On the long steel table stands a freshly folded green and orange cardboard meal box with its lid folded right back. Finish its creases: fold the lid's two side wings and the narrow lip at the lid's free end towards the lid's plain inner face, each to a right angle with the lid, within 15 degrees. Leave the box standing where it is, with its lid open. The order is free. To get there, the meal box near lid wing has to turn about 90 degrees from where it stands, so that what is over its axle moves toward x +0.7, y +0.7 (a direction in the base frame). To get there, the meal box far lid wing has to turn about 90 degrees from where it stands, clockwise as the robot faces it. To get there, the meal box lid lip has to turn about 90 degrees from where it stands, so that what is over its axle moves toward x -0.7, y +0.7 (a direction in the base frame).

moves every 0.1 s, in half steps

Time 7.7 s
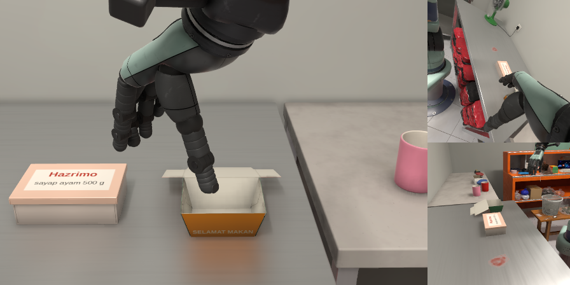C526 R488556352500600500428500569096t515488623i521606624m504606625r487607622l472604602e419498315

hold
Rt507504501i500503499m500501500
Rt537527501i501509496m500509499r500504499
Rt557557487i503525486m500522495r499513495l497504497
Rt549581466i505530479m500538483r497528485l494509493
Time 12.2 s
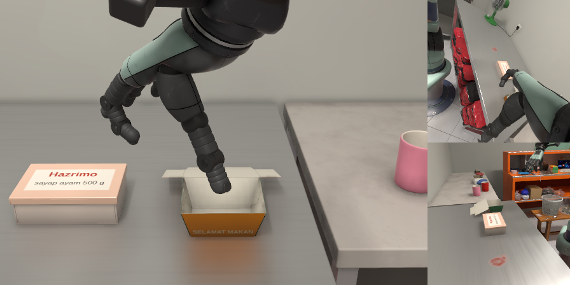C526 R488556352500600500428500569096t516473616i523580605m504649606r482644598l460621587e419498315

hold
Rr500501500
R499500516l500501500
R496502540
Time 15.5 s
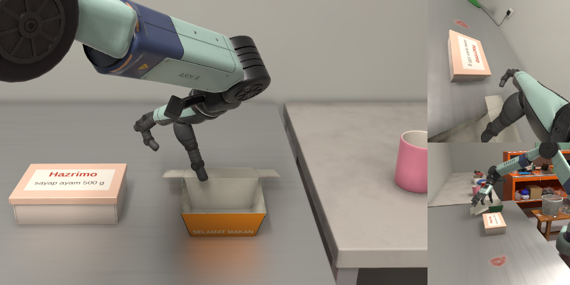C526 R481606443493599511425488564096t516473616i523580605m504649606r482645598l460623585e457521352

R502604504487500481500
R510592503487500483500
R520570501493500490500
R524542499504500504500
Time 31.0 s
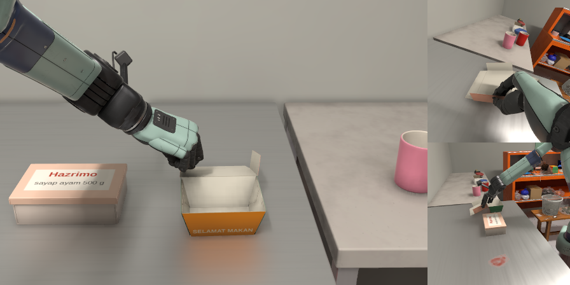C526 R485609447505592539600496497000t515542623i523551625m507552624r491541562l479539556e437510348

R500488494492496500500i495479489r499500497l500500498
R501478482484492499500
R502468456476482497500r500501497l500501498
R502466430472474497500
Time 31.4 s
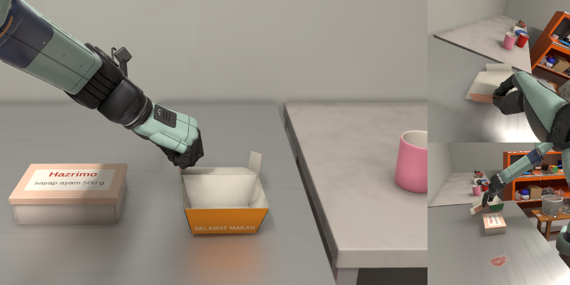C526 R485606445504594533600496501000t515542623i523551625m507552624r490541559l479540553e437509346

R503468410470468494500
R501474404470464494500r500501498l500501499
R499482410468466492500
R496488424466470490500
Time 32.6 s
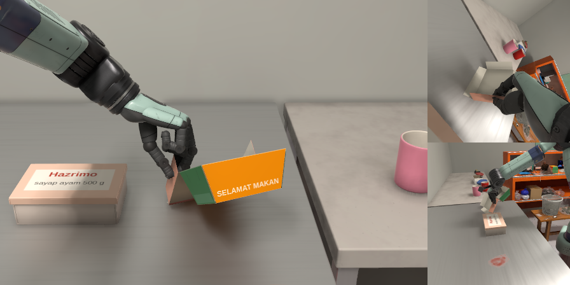C526 R483602428517595474595492532000t515542623i523551625m507551624r490542556l478541552e437509346

R484510539455500482500
R484512539455500482500
R484512539455500484500
R486512537455500484500
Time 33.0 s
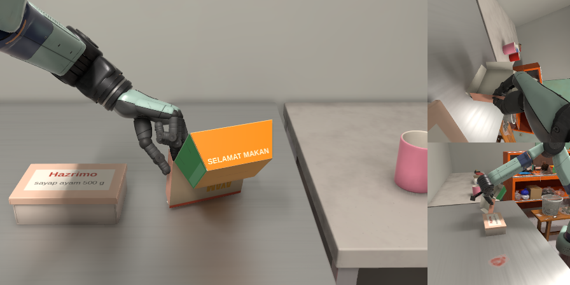C526 R481603433525584452594491534000t515542623i523551625m507551624r490542556l478541552e438517361

R486512533459500486500
R489510527467500486500
R491508518478500491500
R495504510
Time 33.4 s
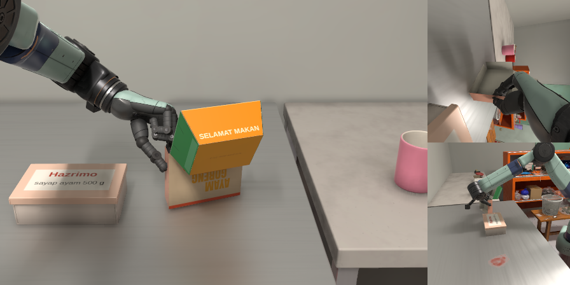C526 R479604437531571437593491535000t515542623i523551625m507551624r490542556l478541552e437525372

hold
hold
hold
R500494496508500500500
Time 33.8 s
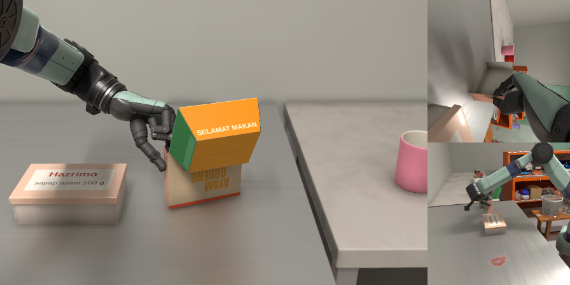C526 R479604438531570435593491535000t515542623i523551625m507551624r490542556l478541552e437525374

R503490490518502503500
R509484490530506508500t505537478i495479489m497481488r499501500l500501499
R514484493537508512500
R520484503543512514500
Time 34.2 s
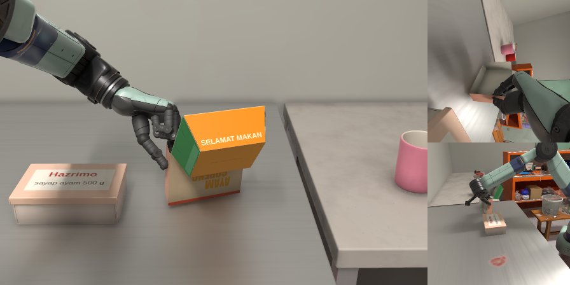C526 R480603437527580446594490532000t515542623i523550625m507551624r490543556l478542551e437522369

R519488511545516514500
R521492521545520514500
R521496525545522514500
R518502531545524512500
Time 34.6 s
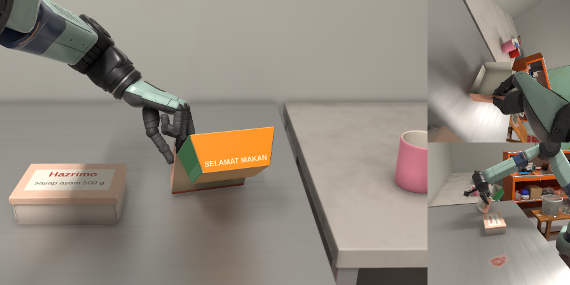C526 R483602441516592465598491519000t515542623i523550625m507551624r490543556l478542551e439519363

R518506531546524510500
R514510533546524508500
R514514531546524508500
R511518529548522506500e515496485
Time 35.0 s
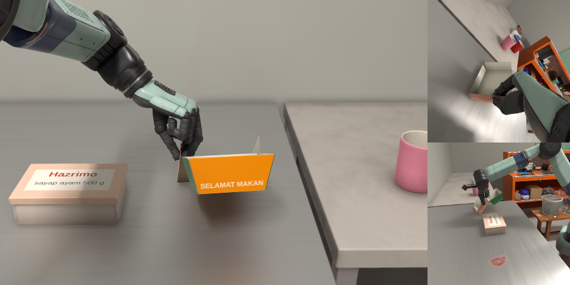C526 R485604446508599487600493504000t515542623i523550625m507551624r490543556l478542551e442518361

R509522522548520504500
R507528514548518504500
R506530506548514502500
R504530498542510502500
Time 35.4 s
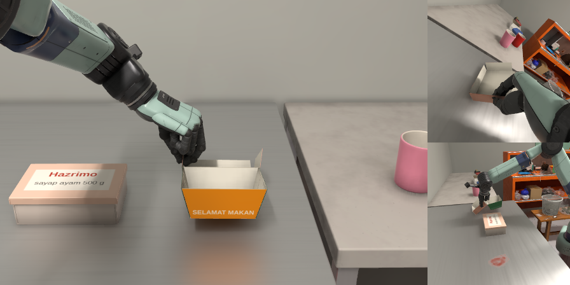C526 R486608450506599512600495493000t515542623i523550625m507551624r490543556l478542551e443517358

R502526494532506502500
R500520494520502501500
R500510496
hold
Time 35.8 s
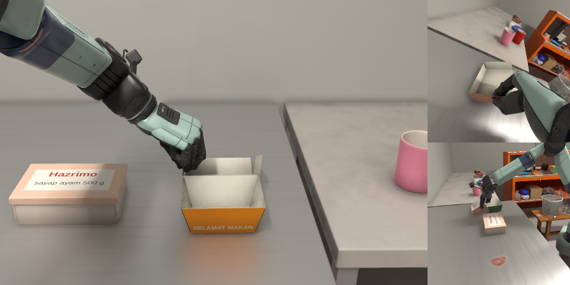C526 R486610450505597523600497491000t515542623i523550625m507551624r490543556l478542551e442515355

hold
hold
Rt503529485i496484492m498486491
Rt501510496i499495498m499495497
Rt500499500i500501500m500501500
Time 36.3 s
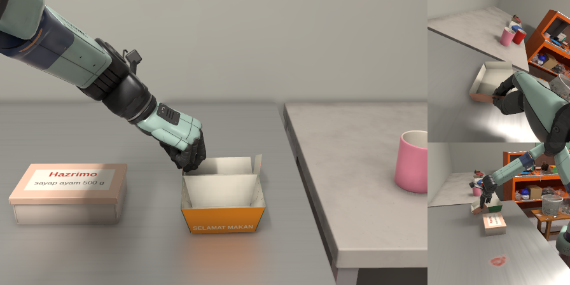C526 R486611450505597524600497491000t515541623i523551626m507552624r490543556l478542551e442515355

Rt500497500i500503500m500503500
Rt500496500i500505500m500505500
Rt500484500i500517500m500517500r500499502l501498504
Rm500514501r500498506l500499503
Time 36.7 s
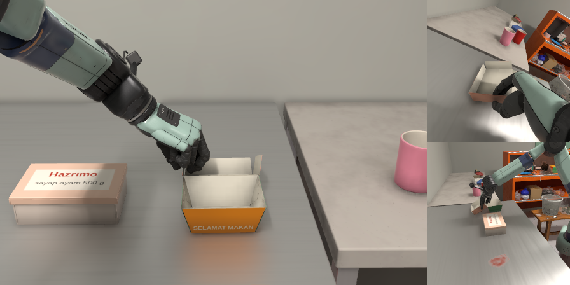C526 R486611449505597523600497491018t515530624i523563626m507564625r490542558l478541553e442515355

Rt500491501r500499504l501498505
Ri500503500l500499503
Rr500500502l500500503
Rl500500503
R500498500r500500502l501500502
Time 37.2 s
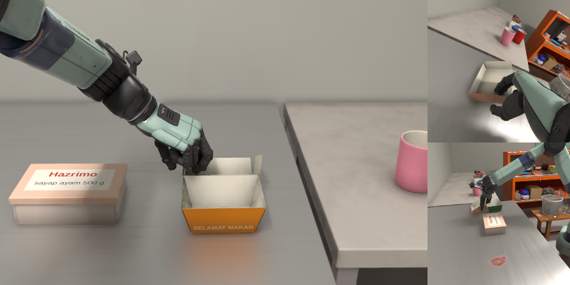C526 R486611449505597523600497491029t515525625i523569626m507569625r490541563l478540558e442515355

R500496500r500500502
R500484502r500500502l501500501
R500468506r500500502
R498442508
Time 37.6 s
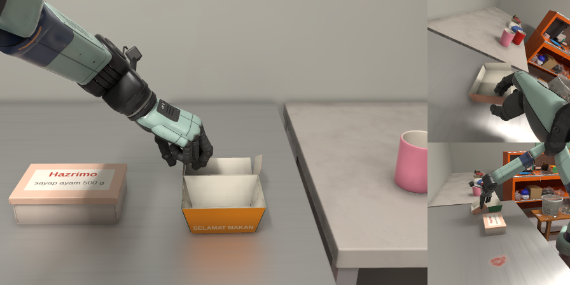C526 R486608450505597523600497491029t515525625i523569626m507569625r490541565l479540559e442515355

R498418508r500499501
R498398506
R498390504
R496388502
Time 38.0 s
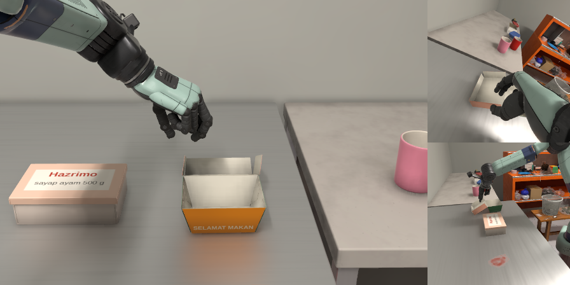C526 R486595451506597523600496491029t515525625i523569626m507569625r490540566l479540559e440512351

R496390498
R496398496
R498412496
R500440496
